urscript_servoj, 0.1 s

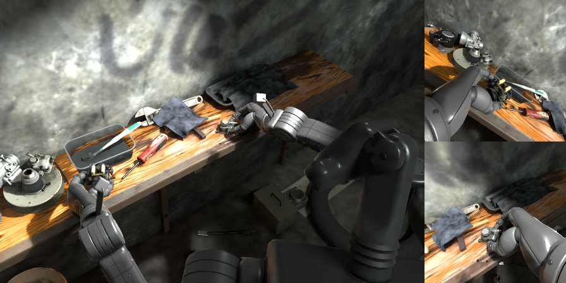R joints 115 -9 -95 49 -117 29 -88, 751 252 640, 0 74 -67, 100 0 0, 22, tips 14 22 124, 14 72 125, 6 45 63, -10 42 56, -22 42 51. L joints 30 10 64 137 31 -77 62, 453 543 676, 90 -10 -42, -10 -99 1, 39, tips 14 -22 124, 23 -77 125, 6 -74 125, -10 -43 56, -22 -42 51. Torso joints 6. Camera -149 199 1453, 71 9 -70, 15 -99 3
servoj([2.0138, -0.1612, -1.6550, 0.8599, -2.0334, 0.5076, -1.5426]) # right
rq_move(197) # right
set_thumb([0.014, 0.022, 0.124]) # right
set_index([0.014, 0.072, 0.125]) # right
set_middle([0.006, 0.045, 0.063]) # right
set_ring([-0.010, 0.042, 0.056]) # right
set_little([-0.022, 0.042, 0.051]) # right
servoj([0.5155, 0.1801, 1.1090, 2.3949, 0.5418, -1.3512, 1.0906]) # left
rq_move(153) # left
set_thumb([0.014, -0.022, 0.124]) # left
set_index([0.023, -0.077, 0.125]) # left
set_middle([0.006, -0.074, 0.125]) # left
set_ring([-0.010, -0.043, 0.056]) # left
set_little([-0.022, -0.042, 0.051]) # left
set_torso([0.006])

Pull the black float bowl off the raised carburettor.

servoj([2.0083, -0.1647, -1.6562, 0.8512, -2.0326, 0.5024, -1.5468]) # right
rq_move(237) # right
set_thumb([0.018, 0.053, 0.114]) # right
set_index([0.019, 0.041, 0.114]) # right
set_little([-0.021, 0.041, 0.052]) # right
servoj([0.5030, 0.1436, 1.0989, 2.3612, 0.5338, -1.2839, 1.0578]) # left
rq_move(192) # left
set_thumb([0.018, -0.055, 0.114]) # left
set_index([0.022, -0.060, 0.122]) # left
set_middle([0.005, -0.054, 0.118]) # left
set_ring([-0.010, -0.042, 0.057]) # left
